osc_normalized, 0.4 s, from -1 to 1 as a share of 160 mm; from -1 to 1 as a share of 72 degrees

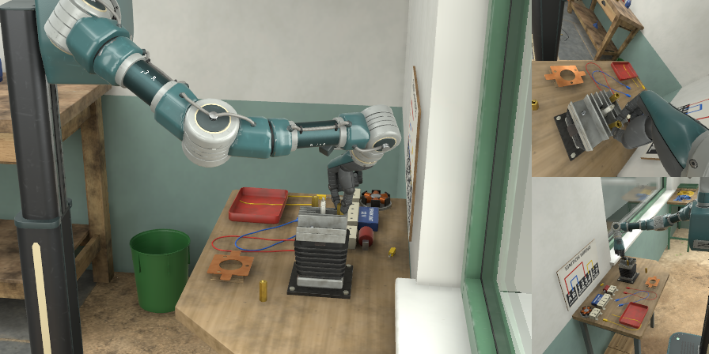R 575 -138 180, 0 1 -100, -45 89 1, 2, tips 16 35 124, 17 58 125, 7 45 63, -10 43 56, -22 42 51. Base. Camera 475 -1678 829, -3 93 -36, 100 4 0

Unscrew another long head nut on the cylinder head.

[0.004, -0.006, -0.003, -0.011, 0.004, -0.431, 0.87, 0.000, -0.072, 0.019, -0.008, 0.084, 0.023, 0.000, 0.000, 0.000, 0.000, 0.000, 0.000, 0.000, 0.000, 0.000, 0.000, 0.000, 0.000]
